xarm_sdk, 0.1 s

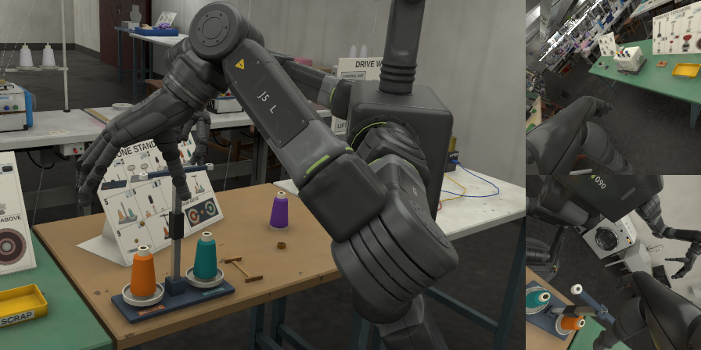R 409 -57 357, 23 24 -94, -70 71 1, 96, tips 15 -11 123, 22 105 125, 6 101 126, -10 40 66, -22 39 59. L 332 433 452, 0 -1 -100, -96 -30 1, 96, tips 15 12 123, 21 -106 124, 4 -106 125, -13 -107 122, -28 -104 102. Base. Camera 93 1070 711, 12 -94 -32, -99 -15 7
right.set_servo_cartesian([408.6, -56.7, 357.1, 179.6, 19.5, -135.8])
right.set_gripper_position(850)
right.move_thumb(15.3, -11.4, 123.3)
right.move_index(21.9, 104.6, 124.7)
right.move_middle(6.3, 101.4, 125.9)
right.move_ring(-10.2, 40.0, 66.0)
right.move_little(-21.6, 38.8, 59.2)
left.set_servo_cartesian([332.1, 433.2, 452.0, 179.7, -0.4, -72.8])
left.set_gripper_position(850)
left.move_thumb(15.0, 12.0, 123.1)
left.move_index(21.1, -105.7, 124.2)
left.move_middle(4.0, -106.2, 125.3)
left.move_ring(-12.6, -106.9, 121.5)
left.move_little(-28.2, -104.4, 102.2)
base.move(0.0, 0.0, 0.0)

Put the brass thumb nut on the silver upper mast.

right.set_servo_cartesian([408.4, -57.7, 357.7, 179.6, 19.5, -135.8])
right.move_thumb(15.3, -11.1, 123.6)
right.move_index(23.7, 103.8, 125.0)
right.move_middle(6.4, 103.4, 125.7)
right.move_ring(-10.2, 40.2, 65.7)
right.move_little(-21.2, 39.0, 58.3)
left.set_servo_cartesian([332.0, 433.1, 452.1, 179.7, -0.3, -72.9])
base.move(-0.1, 0.0, 0.0)
